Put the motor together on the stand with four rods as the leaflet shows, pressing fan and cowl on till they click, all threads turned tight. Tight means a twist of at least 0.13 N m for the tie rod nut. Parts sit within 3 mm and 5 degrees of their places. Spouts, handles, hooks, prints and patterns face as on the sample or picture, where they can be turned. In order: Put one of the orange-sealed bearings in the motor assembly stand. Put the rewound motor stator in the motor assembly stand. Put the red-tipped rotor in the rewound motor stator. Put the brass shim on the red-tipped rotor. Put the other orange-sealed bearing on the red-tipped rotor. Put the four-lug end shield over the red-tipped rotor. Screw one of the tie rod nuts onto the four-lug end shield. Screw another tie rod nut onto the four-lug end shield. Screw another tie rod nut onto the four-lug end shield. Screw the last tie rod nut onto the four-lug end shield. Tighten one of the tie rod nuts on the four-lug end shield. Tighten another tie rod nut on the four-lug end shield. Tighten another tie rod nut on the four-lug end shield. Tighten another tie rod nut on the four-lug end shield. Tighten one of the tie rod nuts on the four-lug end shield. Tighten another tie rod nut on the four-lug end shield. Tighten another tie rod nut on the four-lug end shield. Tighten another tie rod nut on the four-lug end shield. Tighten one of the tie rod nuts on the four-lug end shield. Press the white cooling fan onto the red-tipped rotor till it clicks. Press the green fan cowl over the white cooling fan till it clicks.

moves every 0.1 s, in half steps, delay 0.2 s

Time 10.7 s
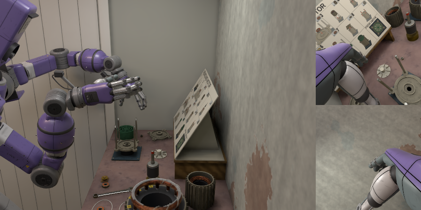C522 R472572480572482567566490426096t515488623i521606624m504606625r487607622e400655480 L465636593500600499410500543096t515512623i521394624m504394625r487393622e374586630

hold
hold
hold
Lr500504501
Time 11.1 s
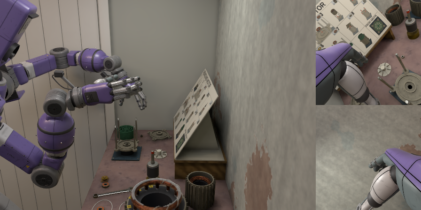C522 R472572480572482567566490426096t515488623i521606624m504606625r487607622e400655480 L465636594500600500410500543096t515512623i521394624m504394625r487393622e374586630

Li501500500m501500500r500524499
Li502500500m502500500r501558481
Li502500500r502559455
Lr503538450
Lr502511467
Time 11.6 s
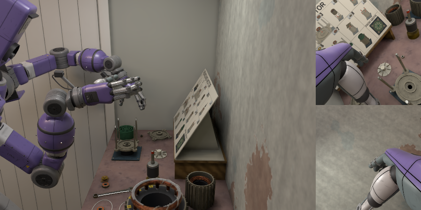C522 R472572480572482567566490426096t515488623i521606624m504606625r487607622e400655480 L465636594500600500410500543096t515512623i522395624m505394625r487438613e374586630

Lr501501489
Lr500500495
L500496500t500496501i501507501m500504500r500499496
L500488500t500491501i501512501m500509500
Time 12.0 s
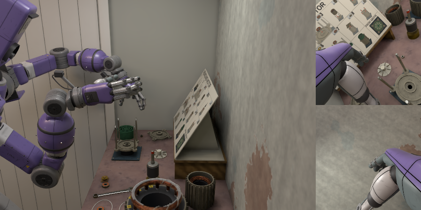C522 R472572480572483567566490426096t515488623i521606624m504606625r487607622e400655480 L465636594500600500410500543096t515512623i523394624m506394625r490461570e374586630

L499478493499502499500t500489501i500514501m500512500
L495476474499506499500t500487500i500512500m500512500
L490484452497510497500t500488500i500511500m500512500
L485506426496516496500t500487500i500511500m500512500
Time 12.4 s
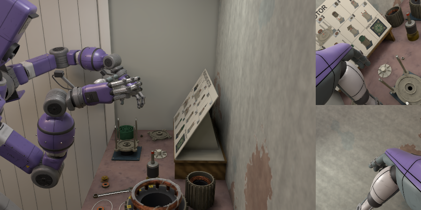C522 R472572480572482567566490426096t515488623i521606624m504606625r487607622e400655480 L465633592501600500410501544081t515502624i524408626m506404625r490460566e374585630

L481528408494522494500t500486500i500510500m501512500e514506492
L479538396496524493500t500495500i500505500m501510500
L479540396496524493500t500497500i500504500m500505500
L479540396496524493500t500497500m500503500
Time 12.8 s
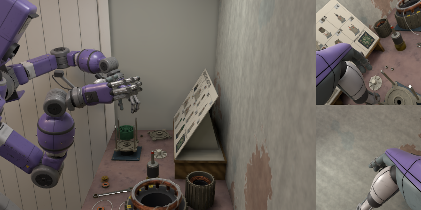C522 R472572480572482567566490426096t515488623i521606624m504606625r487607622e400655480 L461636576504600497417505555050t515486624i524422626m506419625r490460566e376586629

L477540398496524493500t500495500i500503500m500502500e533516477
L477538398495524491500t500501500i500501500m500501500e535510473
L479538396495522491500t500499500
L479538396496522493500i500499500
